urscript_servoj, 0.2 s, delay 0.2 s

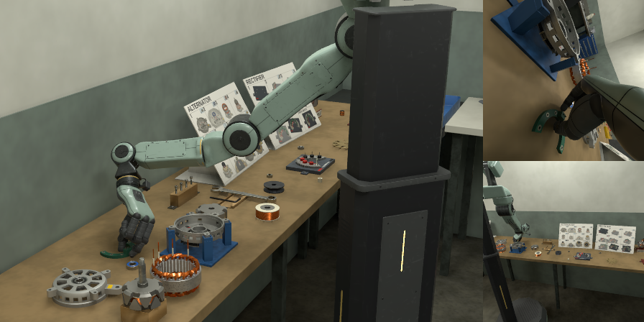R joints -59 41 42 44 -99 -151, 252 580 20, -19 45 -87, -93 -36 2, 14, tips 19 32 149, 21 79 150, 8 53 89, -13 49 80. Torso joints 725. Base. Camera -1558 1002 884, 88 -36 -32, -38 -92 0
servoj([-1.0274, 0.7129, 0.7310, 0.7685, -1.7322, -2.6351])
rq_move(223)
set_thumb([0.019, 0.032, 0.149])
set_index([0.021, 0.079, 0.150])
set_middle([0.008, 0.053, 0.089])
set_ring([-0.013, 0.049, 0.080])
set_torso([0.725])
set_base([0.000, 0.000, 0.0000])

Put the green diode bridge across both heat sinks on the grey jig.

servoj([-1.0277, 0.7120, 0.7339, 0.7681, -1.7322, -2.6344])
rq_move(240)
set_thumb([0.019, 0.038, 0.149])
set_index([0.021, 0.076, 0.150])
set_base([0.000, 0.000, -0.0005])
